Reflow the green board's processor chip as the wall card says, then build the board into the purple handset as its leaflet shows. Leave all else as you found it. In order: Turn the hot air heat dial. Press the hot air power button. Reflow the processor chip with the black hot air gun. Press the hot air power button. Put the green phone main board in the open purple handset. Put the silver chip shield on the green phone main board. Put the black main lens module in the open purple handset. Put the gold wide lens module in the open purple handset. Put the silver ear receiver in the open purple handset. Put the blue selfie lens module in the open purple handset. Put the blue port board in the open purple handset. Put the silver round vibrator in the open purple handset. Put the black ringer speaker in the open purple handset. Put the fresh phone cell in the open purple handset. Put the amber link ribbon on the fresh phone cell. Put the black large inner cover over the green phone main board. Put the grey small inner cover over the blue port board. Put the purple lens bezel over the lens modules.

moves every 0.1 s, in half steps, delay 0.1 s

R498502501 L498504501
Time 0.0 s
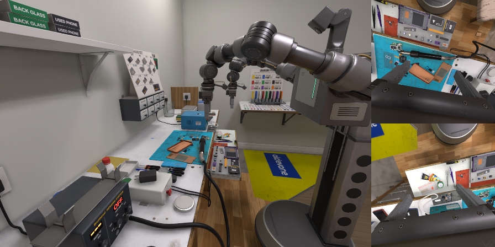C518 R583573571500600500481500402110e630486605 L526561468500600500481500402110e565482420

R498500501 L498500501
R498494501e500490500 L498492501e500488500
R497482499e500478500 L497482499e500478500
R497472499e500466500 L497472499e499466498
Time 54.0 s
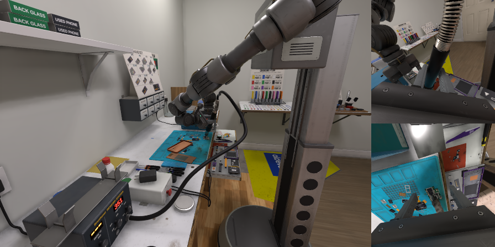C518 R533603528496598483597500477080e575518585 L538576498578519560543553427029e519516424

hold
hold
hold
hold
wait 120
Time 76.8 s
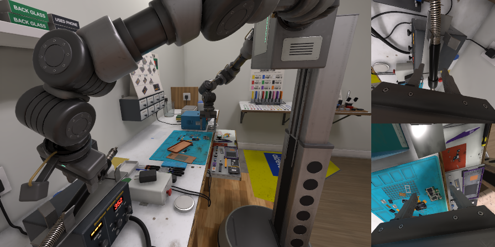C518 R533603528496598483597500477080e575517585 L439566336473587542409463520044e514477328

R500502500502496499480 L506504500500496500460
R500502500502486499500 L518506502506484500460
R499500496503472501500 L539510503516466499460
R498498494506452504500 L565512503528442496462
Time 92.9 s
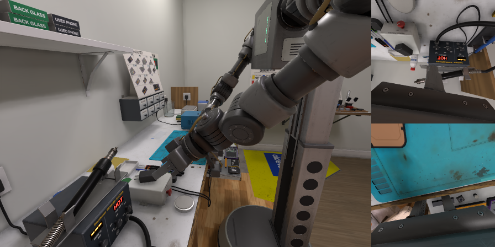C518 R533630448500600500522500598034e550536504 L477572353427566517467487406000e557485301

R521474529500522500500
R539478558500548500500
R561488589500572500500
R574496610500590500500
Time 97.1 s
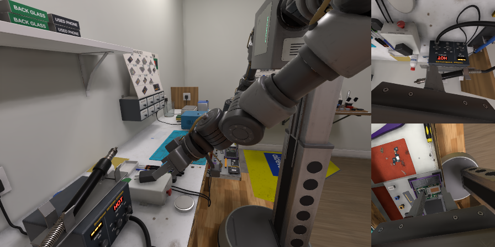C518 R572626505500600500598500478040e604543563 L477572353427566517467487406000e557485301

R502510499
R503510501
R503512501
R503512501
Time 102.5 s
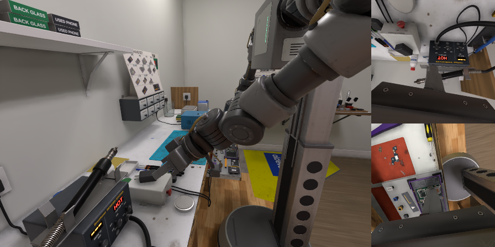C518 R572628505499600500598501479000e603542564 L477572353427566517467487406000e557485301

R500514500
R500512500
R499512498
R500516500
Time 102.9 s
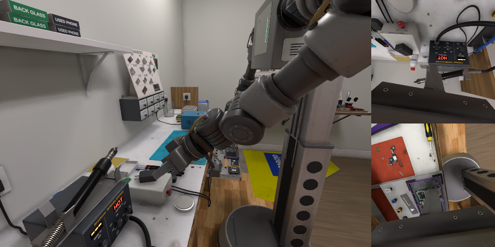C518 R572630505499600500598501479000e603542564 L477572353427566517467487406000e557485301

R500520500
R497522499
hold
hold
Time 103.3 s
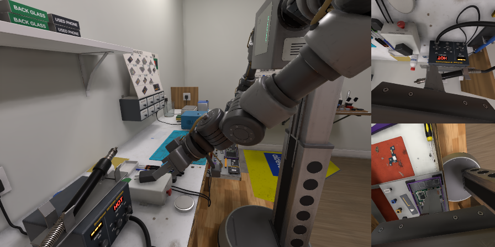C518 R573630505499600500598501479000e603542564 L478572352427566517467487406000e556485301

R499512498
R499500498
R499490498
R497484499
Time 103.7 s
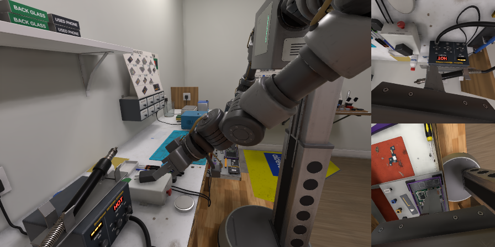C518 R572630505500600500598501479000e603543563 L477573353427566516467487406000e557485301

R500486500
hold
hold
hold
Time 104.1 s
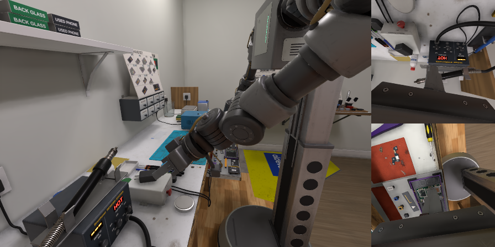C518 R572627505499600500598501479000e604542564 L477572352427566517467487406000e557485301

hold
R488498483500494500519
R474494460500488500500
R454488429499478498500
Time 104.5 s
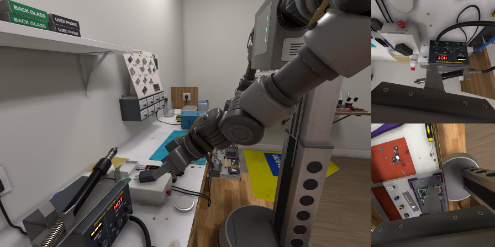C518 R571627503499600500598501482009e602544560 L477572353427566516467487406000e557485301

R438486407499470498500
R427490392500468500500
R424498391502470499500
R426506390502474499500
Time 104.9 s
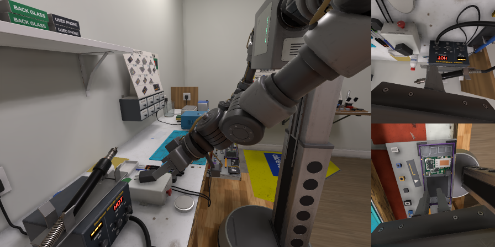C518 R558624485500600500600500501019e588551539 L477572353427566516467487406000e557485301

R430510397500476500500
R447510421500482500500
R465506447500488500500
R484504474
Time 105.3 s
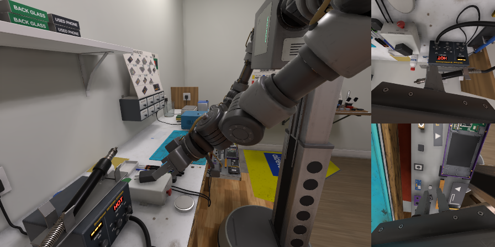C518 R546626466500600501599500516019e574550523 L477572352427566516467487406000e557485301

R493502492
R500502500
hold
hold
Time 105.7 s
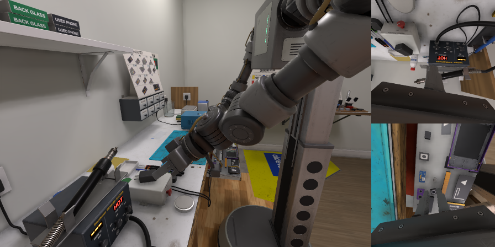C518 R544626464500600500598500517019e573549522 L477572353427566516467487406000e557485301

hold
hold
R500512500500498500500
R500522500
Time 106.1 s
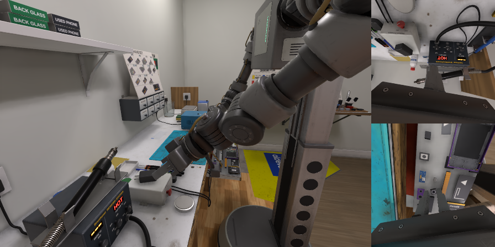C518 R544626464500600500598500517019e573549522 L477572353427566517467487406000e557485301

R498528501
R498524501
R498520501
R500514500498498501500
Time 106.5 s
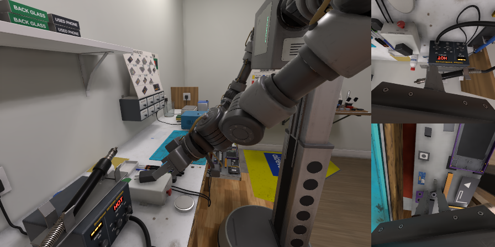C518 R544630464500600500598500518019e571549523 L477572353427566517467487406000e557485301

R500508500
hold
hold
R500502500500500500493
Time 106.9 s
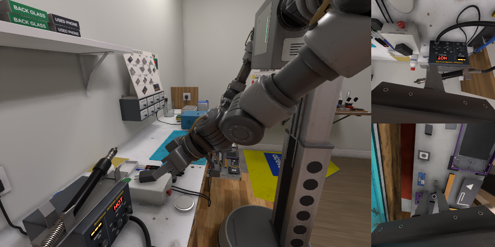C518 R544632464500600500598500519019e571548523 L477572353427566517467487406000e557485301

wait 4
R500504500500500500495
hold
hold
R502490499
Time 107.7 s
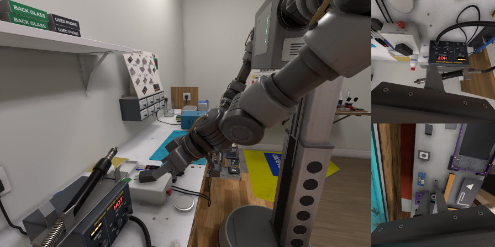C518 R544632464500600500598500519015e571548523 L477572353427566517467487406000e557485301

R504478505500502500500
R512470530500508500500
R524472562500516500500
R538482597502522499500
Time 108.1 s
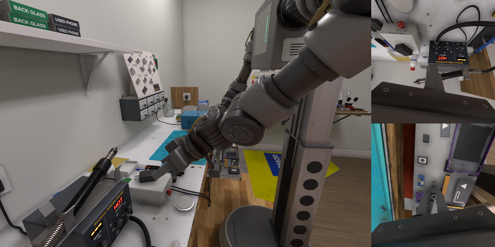C518 R546626469500600499599500514015e577550528 L477573352427566517467487406000e557485301

R546494621502528499500e567500595
R553502634500532500500
R553502634500532500500
R552504632500530500500
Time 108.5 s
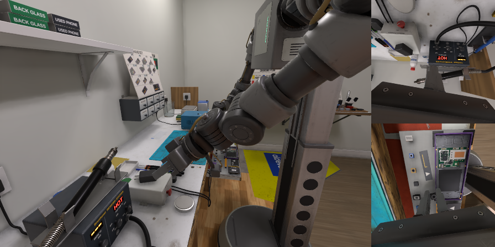C518 R556625494500600500600500493015e591548549 L477572353427566517467487406000e557485301

R550508625500528500500
R540514598500520500500
R525514565500510500500
R511510532
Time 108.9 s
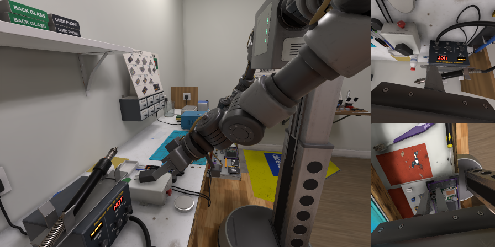C518 R564626515500600500598500479015e602541566 L477572353427566516467487406000e557485301

hold
hold
hold
hold
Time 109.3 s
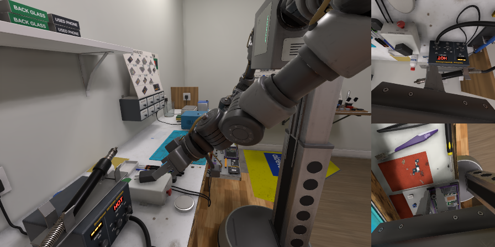C518 R565627516500600500598500479015e603540567 L477572352427566517467487406000e557485301

hold
hold
hold
R501510497
R501516497
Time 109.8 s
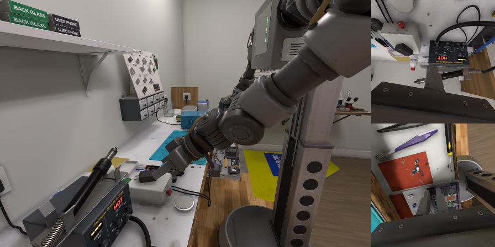C518 R565627516500600500598500479015e603540567 L477572353427566517467487406000e557485301

R502518499
R500512500
R500508500
hold
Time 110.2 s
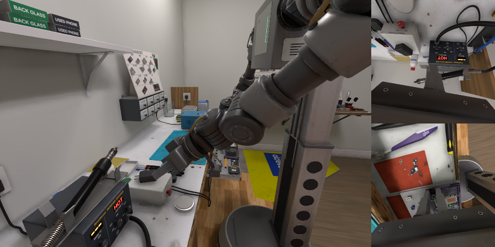C518 R565629516500600500598500479015e603540567 L477572353427566517467487406000e557485301

hold
R500504500500500500510
R500504500500500500505
hold
hold
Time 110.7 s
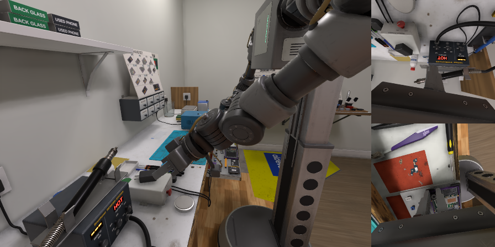C518 R565629516500600500598500479020e603540567 L477572353427566517467487406000e557485301

hold
R501500502
R501496502
R501490502
R500488500
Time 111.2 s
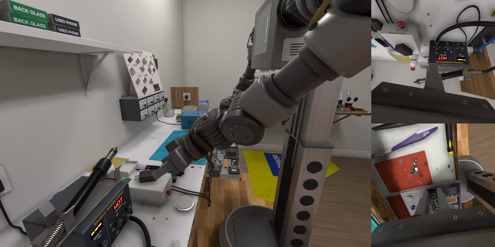C518 R565629516500600500598500479020e603540567 L477572353427566517467487406000e557485301

R500490500
R500494500
hold
hold
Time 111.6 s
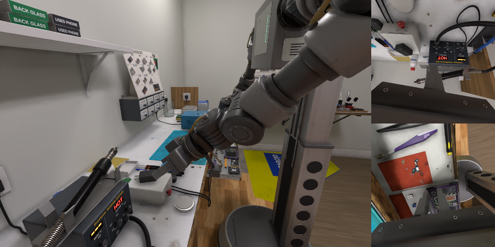C518 R565626516500600500598500479020e603540567 L477572353427566517467487406000e557485301

hold
R500506494500500500480
R500508489
R500510487
R498510488
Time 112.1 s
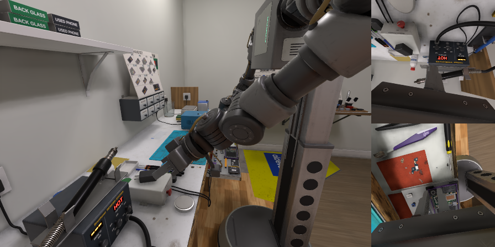C518 R565627514500600500598500479006e603541566 L477572353427566516467487406000e557485301

R499512492
R501514497
R500514500
R500512500
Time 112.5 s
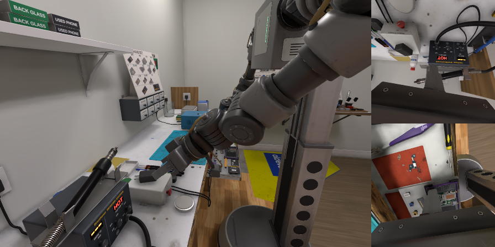C518 R565629513500600500598500479000e602541565 L477572353427566517467487406000e557485301

R500512500
R500516500
R500520500
R500522500
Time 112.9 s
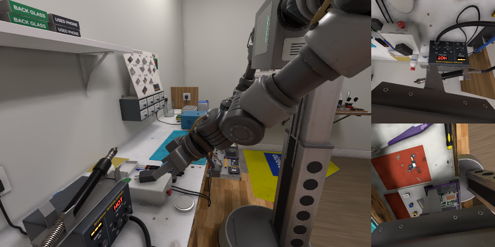C518 R565630513500600500598501479000e602541565 L478572352427566517467487406000e556485301

hold
hold
R500510500
R500500500
R500490500
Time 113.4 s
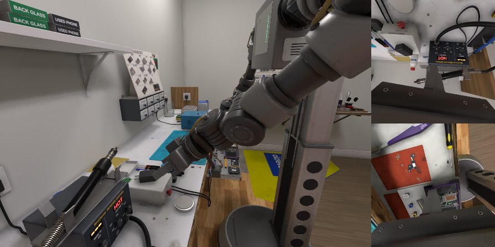C518 R565630513500600500598500479000e603542565 L478573352427566517467487406000e557485301

R501484502
R501488502
hold
hold
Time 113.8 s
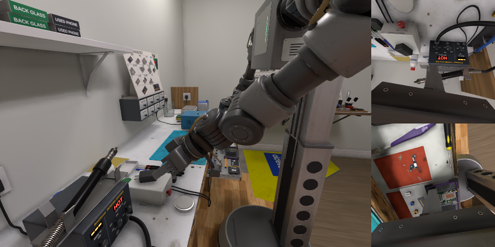C518 R565627513500600500598500479000e603541565 L477572353427566517467487406000e557485301

hold
R497500497500484500518
R493498492500464500500
R487494486500438500500
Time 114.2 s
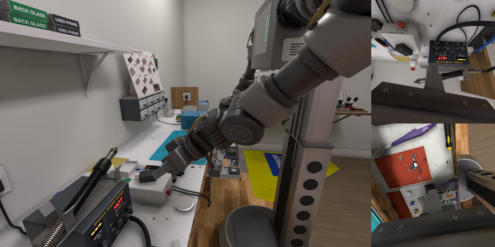C518 R564627513500600500599500485011e601541565 L477572353427566516467487406000e557485301

R481494483500418500500
R478494480500408500500
R478494478499404498500
R475498477499404498500
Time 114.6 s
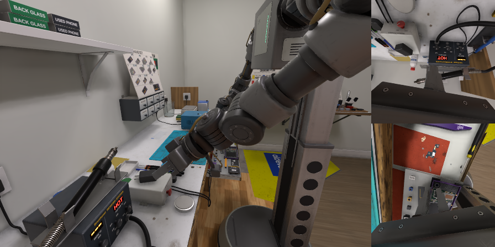C518 R561625509500600500591500541018e589540565 L477572353427566516467487406000e557485301

R474502475500406500500
R471504472500406500500
R472506474500410500500
R478506478500428500500
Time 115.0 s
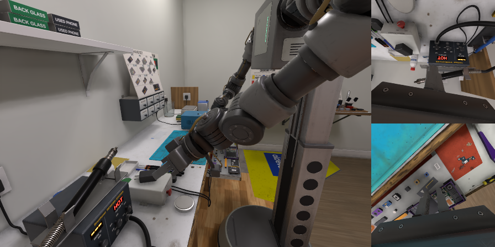C518 R555625504500600500546500589018e577538561 L477572353427566516467487406000e557485301

R487504486500452500500
R494502494500476500500
R497502499
hold
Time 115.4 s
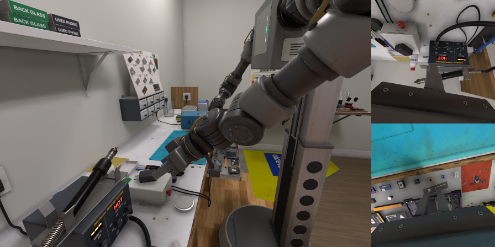C518 R553626502500600500517500598018e573538560 L477572353427566517467487406000e557485301

hold
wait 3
R486504503
R472506505500502500500
R467510507
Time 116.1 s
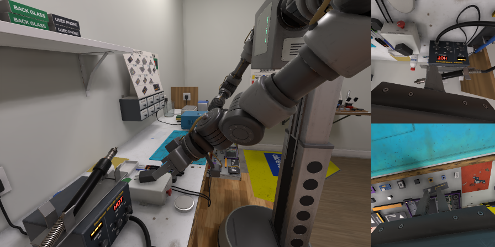C518 R551626502500600500518500598018e571537559 L477572353427566517467487406000e557485301

R472514505500502500500
R480516505500502500500
R489516504
R494514502
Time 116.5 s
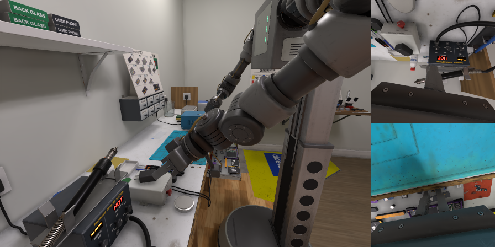C518 R546628503500600500519500598018e570537558 L477572353427566517467487406000e557485301

R496512501
hold
hold
hold
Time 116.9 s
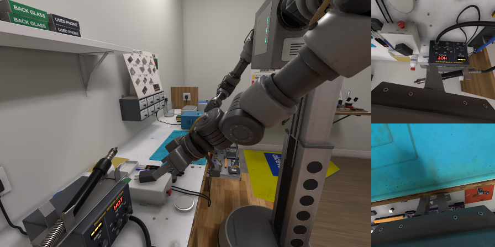C518 R545630503500600500519500598018e569537558 L477572353427566517467487406000e557485301

R502502499500500500490
hold
hold
hold
hold
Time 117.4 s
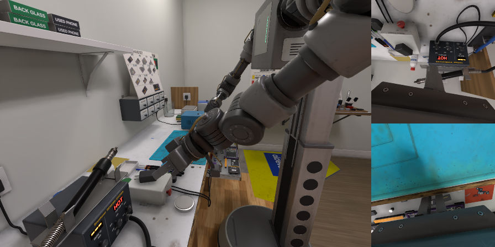C518 R545630503500600500519500598010e570537558 L477572353427566517467487406000e557485301

hold
R500502500500500500497
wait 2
R500492500
R505482502
R531476515500502500500
R563480529
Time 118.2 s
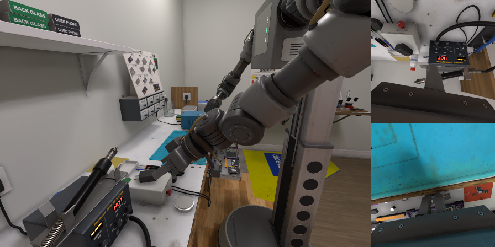C518 R546627503500600500520500598010e571537560 L477572353427566517467487406000e557485301

R594488539499504498500
R602498543
R584510534
R555518523
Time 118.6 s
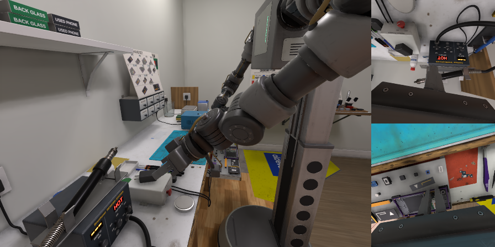C518 R564625511500600500522500598010e583534571 L477572353427566517467487406000e557485301

R525514510
hold
hold
hold
